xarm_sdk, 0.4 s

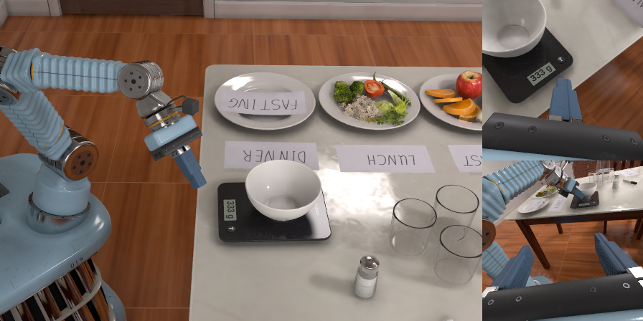R 258 -124 175, 44 86 -25, 88 -47 -4, 94. L 544 210 92, 70 -1 -72, -1 -100 0, 0. Camera 1253 -410 922, -53 56 -64, 71 70 2
right.set_servo_cartesian([258.0, -123.6, 174.5, -170.3, -75.3, 52.7])
right.set_gripper_position(850)
left.set_servo_cartesian([544.2, 210.4, 92.1, 179.9, -44.2, -0.4])
left.set_gripper_position(0)

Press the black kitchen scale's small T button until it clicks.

right.set_servo_cartesian([258.0, -123.6, 174.5, -170.6, -75.3, 52.9])
left.set_servo_cartesian([569.2, 212.3, 87.5, 179.9, -44.2, -0.4])
